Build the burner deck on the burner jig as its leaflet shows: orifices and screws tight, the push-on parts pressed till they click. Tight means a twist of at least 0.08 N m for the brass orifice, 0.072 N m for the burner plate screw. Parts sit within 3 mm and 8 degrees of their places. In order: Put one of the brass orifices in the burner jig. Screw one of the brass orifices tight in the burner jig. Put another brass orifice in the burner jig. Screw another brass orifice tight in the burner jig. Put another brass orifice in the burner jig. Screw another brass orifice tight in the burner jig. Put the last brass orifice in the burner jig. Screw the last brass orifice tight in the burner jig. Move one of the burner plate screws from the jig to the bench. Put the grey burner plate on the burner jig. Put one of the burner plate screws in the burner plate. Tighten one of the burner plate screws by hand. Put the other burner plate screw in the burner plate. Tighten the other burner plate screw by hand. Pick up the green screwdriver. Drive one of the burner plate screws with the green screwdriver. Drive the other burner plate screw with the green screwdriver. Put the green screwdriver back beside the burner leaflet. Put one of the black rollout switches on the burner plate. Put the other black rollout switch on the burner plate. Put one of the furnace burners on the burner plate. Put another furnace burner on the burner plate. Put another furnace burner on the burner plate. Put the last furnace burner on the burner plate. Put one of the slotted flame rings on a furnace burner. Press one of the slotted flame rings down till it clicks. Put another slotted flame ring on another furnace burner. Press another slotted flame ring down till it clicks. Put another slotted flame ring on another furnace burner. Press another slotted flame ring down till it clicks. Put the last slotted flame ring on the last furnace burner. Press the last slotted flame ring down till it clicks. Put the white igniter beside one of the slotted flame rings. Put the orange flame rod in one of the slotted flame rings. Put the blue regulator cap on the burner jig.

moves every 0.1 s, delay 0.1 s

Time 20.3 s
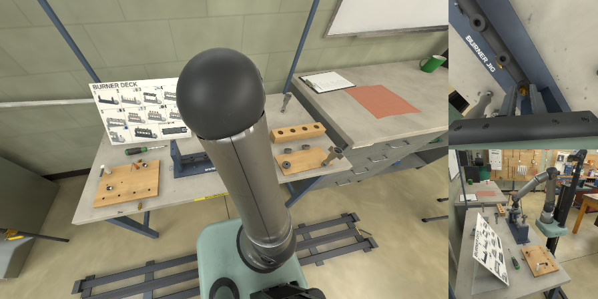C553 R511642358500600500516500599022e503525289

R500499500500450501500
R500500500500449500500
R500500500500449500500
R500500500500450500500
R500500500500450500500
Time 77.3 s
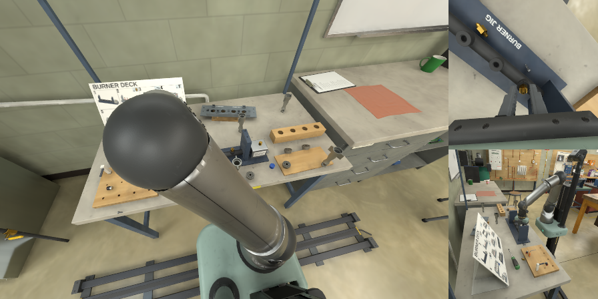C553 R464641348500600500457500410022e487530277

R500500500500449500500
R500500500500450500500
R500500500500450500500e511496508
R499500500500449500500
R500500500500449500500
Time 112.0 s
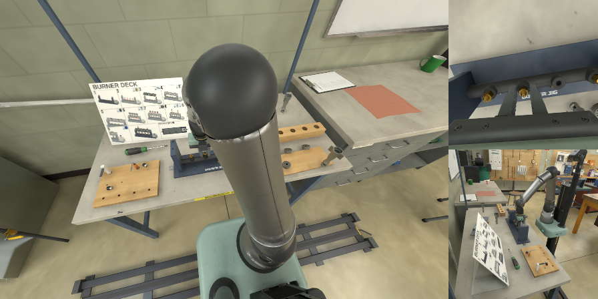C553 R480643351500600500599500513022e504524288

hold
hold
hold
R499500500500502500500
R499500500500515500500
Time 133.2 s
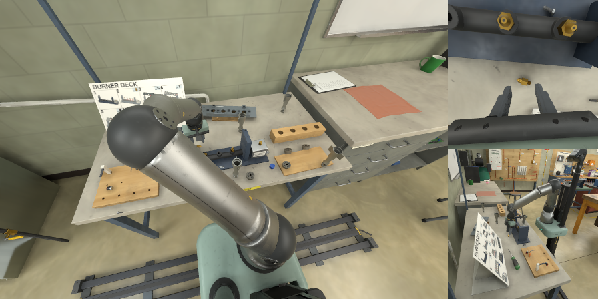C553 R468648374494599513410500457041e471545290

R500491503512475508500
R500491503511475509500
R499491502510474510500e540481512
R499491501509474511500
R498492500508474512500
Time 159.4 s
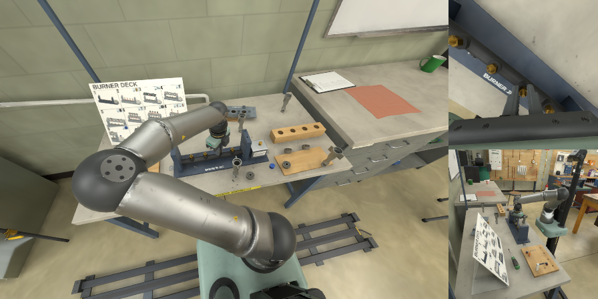C553 R496643354500600500562500579013e458556277

R499499500500527500500
R499499500500512500500
hold
hold
R499499500500500500510
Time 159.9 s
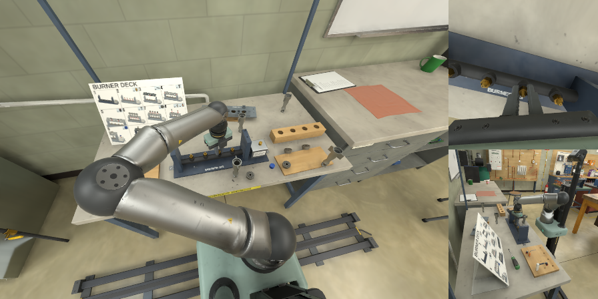C553 R496643354500600500584500554013e453562277

R499499500500500500509
hold
hold
R501500500500497500500
R501500500500485500500
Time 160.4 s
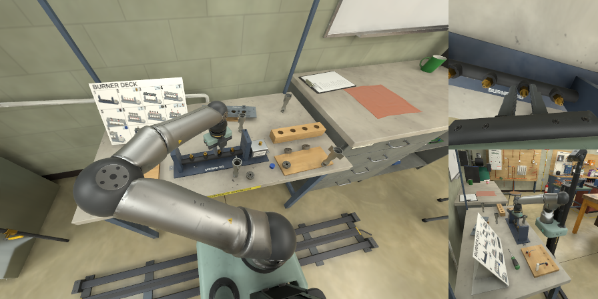C553 R495643355500600500584500554022e453562277

R501500500500471500500
R500500500500460500500e513482500
R500500500500453500500
R500500500500450500500
R500500500500449500500e520476501
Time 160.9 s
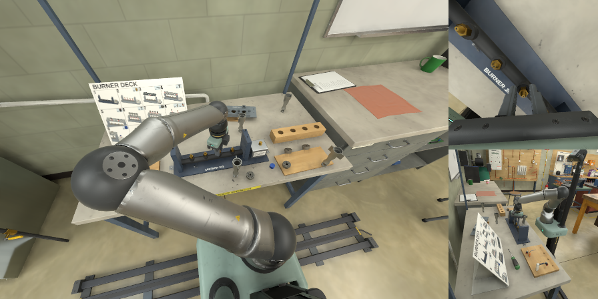C553 R496643355500600500531500595022e459554277

R500500500500449500500
R500500500500450500500
R500499500500449500500e524479503
R500499500500449500500
R500500500500450500500
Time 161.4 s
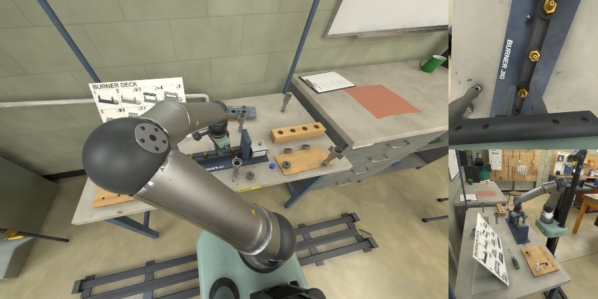C553 R496643355500600500437500578022e472541279

R500500500500450500500
R500500499500449500500e524485505
R500500500500449500500
R500500500500450499500
R500499500500450500500
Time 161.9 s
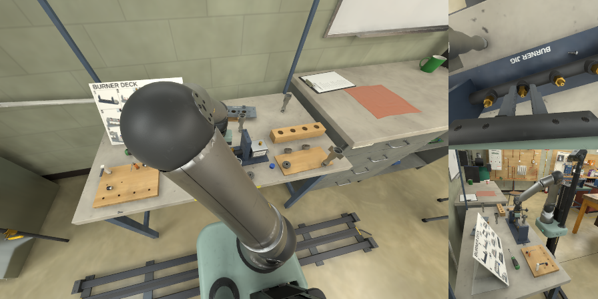C553 R496643355500600500400500491022e487531282

R500500500500450500500e521491506
R501500500500449500500
R500500500500449500500
R500500500500450500500e515495505
R499500500500450500500
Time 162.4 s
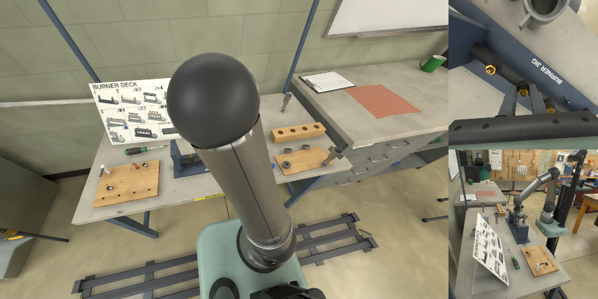C553 R496643355500600500452500412022e499526286

R500500500500450500500
R501499500500449500500
R500500500500449500500e510498503
R500500500500450500500
R500500500500451500500
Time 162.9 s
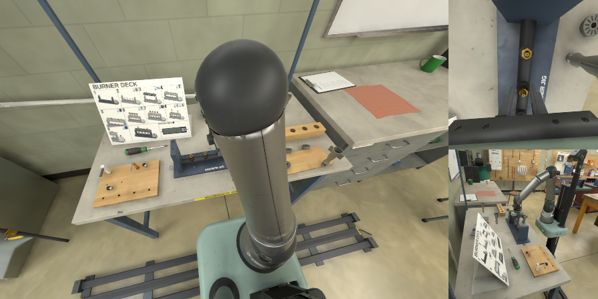C553 R496643355500600500546500411022e507524288

R500500500500457500500
R499500500500466500500
R499500500500480500500
R500500500
hold
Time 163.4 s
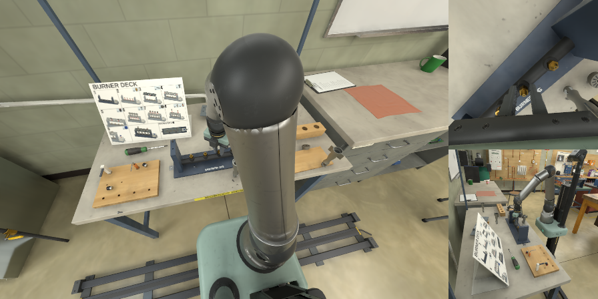C553 R495643355500600500589500454022e511523290

hold
R500500500500500500478
hold
hold
hold
R499500500500508500500
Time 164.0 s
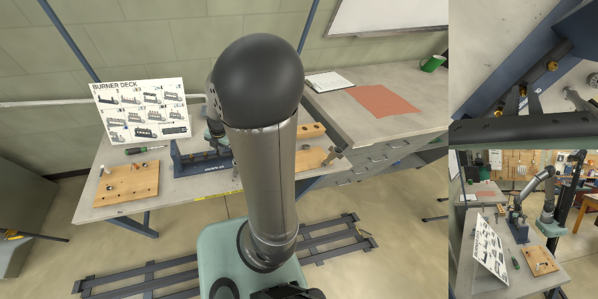C553 R496643354500600500589500454013e511523290

R499500500500523500500e493501498
R499500500500537500500
R499500500500547500500
R499500500500552500500e489502496
R500500500500553500500
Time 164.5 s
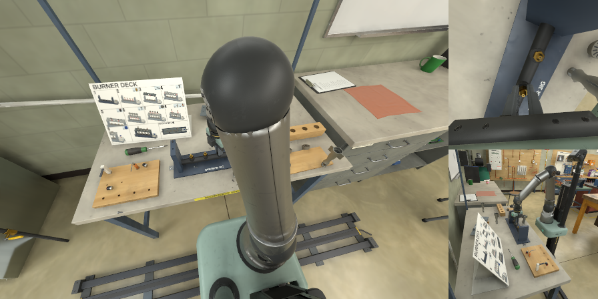C553 R496643354500600500554500416013e508524289

R500500500500553500500
R500500500500553500500e485504494
R499500500500553500500
R499500500500553500500
R500500500500553500500e481506494
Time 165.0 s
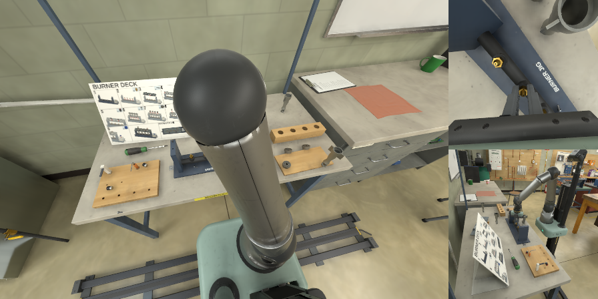C553 R496643355500600500456500410013e500525286

R500500500500553500500
R500500500500553500500
R499500500500553500500e474511493
R499500500500553499500
R499499500500553499500
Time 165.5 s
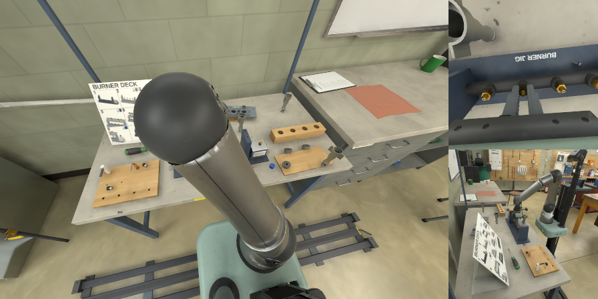C553 R496643354500600500400500491013e489530282

R499499500500553500500e473517493
R499499500500553500500
R499499500500553500500e471521494
R499499500500553500500
R499499500500552500500
